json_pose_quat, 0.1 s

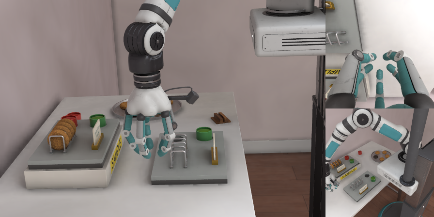R 411 472 137, 0 0 -100, 79 62 0, 37, tips 0 -27 147, 25 -8 147, 15 22 147, -16 21 147, -25 -8 146. Base. Camera 234 1607 617, 12 -94 -32, -99 -11 -6
{"arm": {"position": [0.411, 0.472, 0.137], "rotation": [0.001, -0.437, -0.899, 0.001], "gripper": 0.037, "thumb": [0.000, -0.027, 0.147], "index": [0.025, -0.008, 0.147], "middle": [0.015, 0.022, 0.147], "ring": [-0.016, 0.021, 0.147], "little": [-0.025, -0.008, 0.146]}, "base": [0.000, 0.000, 0.000]}

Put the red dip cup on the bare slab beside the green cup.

{"arm": {"position": [0.436, 0.434, 0.145], "rotation": [0.002, -0.437, -0.899, 0.001], "gripper": 0.054, "thumb": [0.000, -0.036, 0.147], "index": [0.034, -0.011, 0.147], "middle": [0.021, 0.029, 0.147], "ring": [-0.021, 0.029, 0.147], "little": [-0.034, -0.011, 0.146]}}
